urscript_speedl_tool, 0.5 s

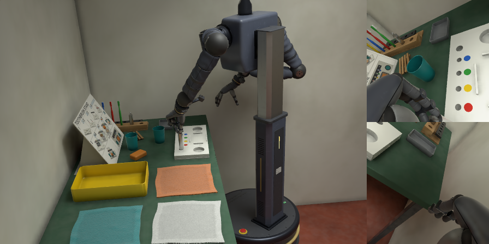R 204 828 2240, 0 100 0, -100 0 7, 96, tips 15 -12 123, 21 106 124, 4 106 125, -13 107 122, -28 104 102. L -78 780 1784, 0 100 0, 53 0 -85, 0, tips 14 -37 124, 24 -53 126, 6 -49 123, -10 -43 56, -22 -41 51. Base. Camera 906, -3 38 92, 100 7 0

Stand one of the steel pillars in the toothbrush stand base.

speedl(in_tool([0.000, 0.000, 0.000, 0.00, 0.00, 0.00]), a=5) # right
rq_move(0) # right
set_thumb([0.000, 0.000, 0.000]) # right
set_index([0.000, 0.000, 0.000]) # right
set_middle([0.000, 0.000, 0.000]) # right
set_ring([0.000, 0.000, 0.000]) # right
set_little([0.000, 0.000, 0.000]) # right
speedl(in_tool([-0.002, 0.002, 0.001, 0.12, 0.02, 0.00]), a=5) # left
rq_move(255) # left
set_thumb([0.000, 0.000, 0.000]) # left
set_index([0.000, 0.000, 0.000]) # left
set_middle([0.000, 0.000, 0.000]) # left
set_ring([0.000, 0.000, 0.000]) # left
set_little([0.000, 0.000, 0.000]) # left
set_base([0.000, 0.000, 0.000])
